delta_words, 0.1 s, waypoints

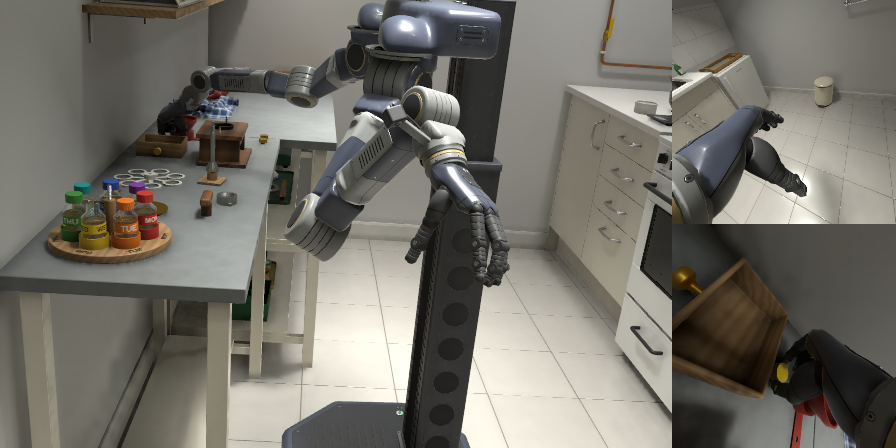R -450 530 2129, 4 94 34, -99 0 11, 14, tips 15 26 124, 15 66 125, 7 44 71, -10 40 63, -21 39 57. L 172 360 880, -21 91 -36, -68 12 72, 96, tips 15 12 123, 21 -106 124, 4 -106 125, -13 -107 122, -28 -104 102. Base. Camera 546, 2 34 94, 100 -7 0

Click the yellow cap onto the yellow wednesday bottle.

R up 7 away 1 close 13t501509498i501493498m500500496r500500496l500500497 L near 1 tipaway 0 B500500500
